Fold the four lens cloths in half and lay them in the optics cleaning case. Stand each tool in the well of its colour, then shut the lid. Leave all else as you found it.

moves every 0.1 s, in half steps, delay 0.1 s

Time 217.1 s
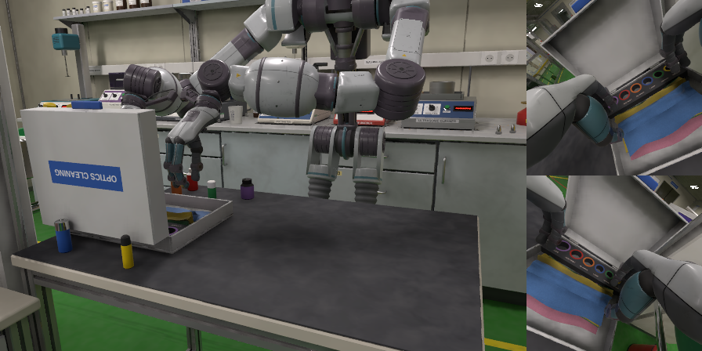C515 R409570518499600500457500410047t521524653i530591655m505591655e425534655 L453570497500600500543500590043t521474653i530410655m505410655e580522510

L502496503t500508501i500492500m500492500
Lt500505500
hold
hold
R500502500497500502500i500501500 L499502498497500502500
R499506498492500502500t501499500m500501500 L499506498493500504500t501501500
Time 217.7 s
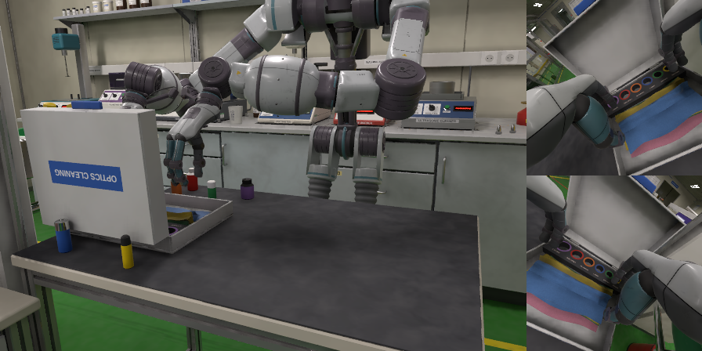C515 R410569519500600500457500410060t521518653i530598655m505598655e425534655 L454569498500600500543500590060t521482653i530402655m505401655e580522510

R496512498487500505500t501496500i500504500m500504500 L497512499487500505500t501504500i500496500m500497500
R495514496483500507500t500499500i500501500m500501500 L495516496482500508500t500501500i500499500m500500499e507506500
R495520496480500509500t500496500i500504500m500504500 L495520496480500509500t500503500i500497500m500497500
R494524494478500510500t500499500i500501500m500501500 L494522494478500510500i500499500m500499500
R494526494478500510500t500495500i500504500m500504500 L492526495478500510500t500505500i500496500m500495500
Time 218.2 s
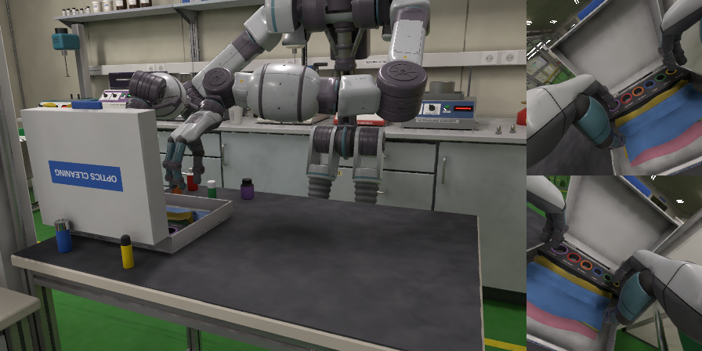C515 R409572517494599488458486410065t521515653i530601655m505601655e428537661 L452572496494599487542514590064t521484653i530400655m505400654e582524510

R494526494480500509500t500499500i500501500m500501500 L492526495482500508500t500501500i500499500m500499500
R494524494485500506500t500496500i500504500m500504500 L495524496485500506500t500504500i500496500m500496500
R495522496490500506500t500494500i500506500m500506500 L497522495490500506500t500506500i500494500m500494500
R497520495495500503500t500493500i500507500m500507500 L497520495t500507500i500493500m500493500
R500522496 L499520494t500505500
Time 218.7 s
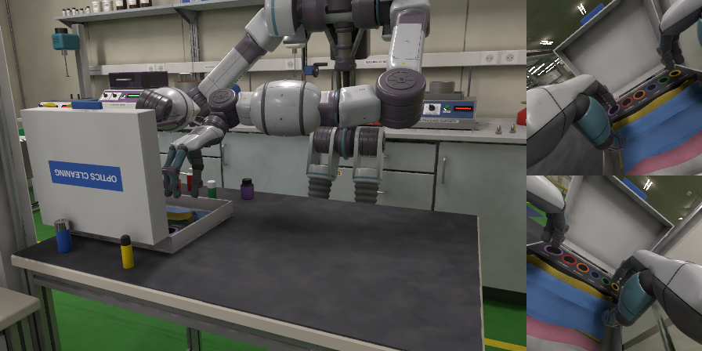C515 R407578515487595473459470414076t521510653i530606655m505606655e434543667 L451578494487595472541530586075t521490653i530394655m505394655e583529513

R497518495 L498520497e497500502
R498520497 L499522498
R498518497 L498518497
R499516498 L501518497
R499510498 L499510498
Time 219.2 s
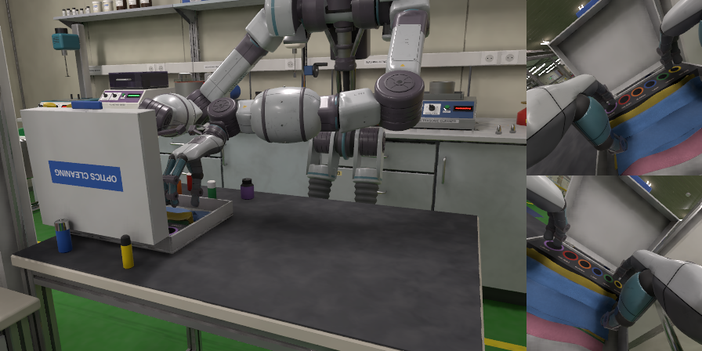C515 R406584514487595472459469414085t521506653i530611655m505611655e436545666 L450584493487595472540531586084t521494653i530390655m505390655e582530514

R499506498 L500506500
R500504500
L500502500
hold
hold
